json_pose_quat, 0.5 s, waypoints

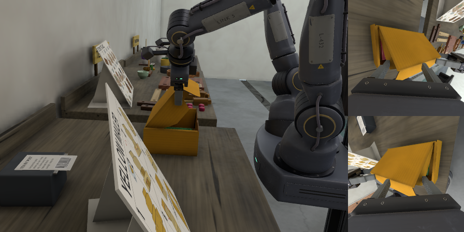R 452 -70 196, -9 61 -79, 10 -78 -61, 88. L 429 98 197, 9 -61 -79, 12 -78 62, 88. Base. Camera 284 1014 394, 16 -94 -29, -98 -18 5
{"right": {"position": [0.452, -0.070, 0.196], "rotation": [0.324, -0.944, -0.063, 0.024], "gripper": 0.088}, "left": {"position": [0.429, 0.098, 0.197], "rotation": [0.325, 0.943, 0.073, 0.024], "gripper": 0.088}, "base": [0.000, 0.000, 0.000]}

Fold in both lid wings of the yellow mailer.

{"right": {"position": [0.431, -0.071, 0.167], "rotation": [0.317, -0.946, -0.068, 0.024]}, "left": {"position": [0.408, 0.093, 0.167], "rotation": [0.316, 0.946, 0.069, 0.021]}}
